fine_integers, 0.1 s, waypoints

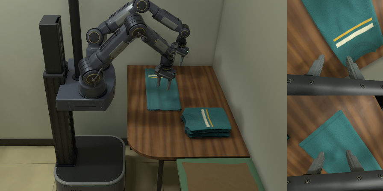R 458 -76 119, -5 1 -100, -83 55 5, 52. L 566 218 119, -13 3 -99, -82 55 13, 52. Base. Camera 253 -1679 1163, 5 82 -57, 100 -4 3
45801,-7629,11926,14696,-27337,-496,5198,56602,21800,11887,14315,-26762,-1381,5211,0,0,0

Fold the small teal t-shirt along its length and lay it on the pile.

42190,-4036,12240,11767,-29180,46,5198,56284,18292,12179,11333,-28275,-865,5211,-2,-10,-2
